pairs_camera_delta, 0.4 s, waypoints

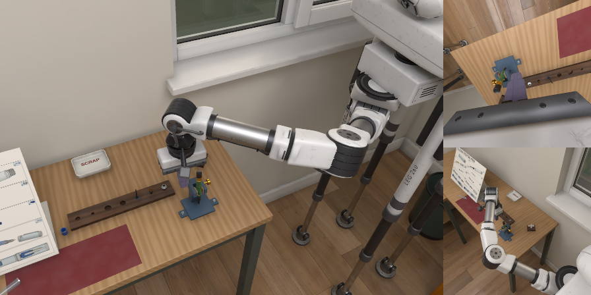R -100 90 985, -4 70 71, -92 24 -29, 0. Base. Camera 931, 5 -71 -71

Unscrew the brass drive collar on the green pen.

position x=+3 y=-6 z=-2 rotation rx=-0.8 ry=+14.2 rz=+14.2 grip=+40
